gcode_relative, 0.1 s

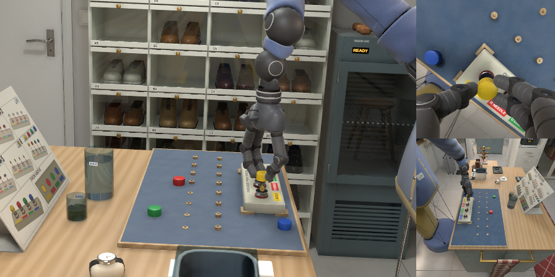R 517 -40 110, -1 0 -100, 66 -76 0, 21, tips 0 -22 176, 15 21 178, -15 22 178. Camera 563 1376 610, 6 -96 -29, -100 -8 4

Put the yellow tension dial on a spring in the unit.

G91 G1 X0.2 Y-0.1 Z-1.3 A0.0 B0.0 C0.0 S7.0
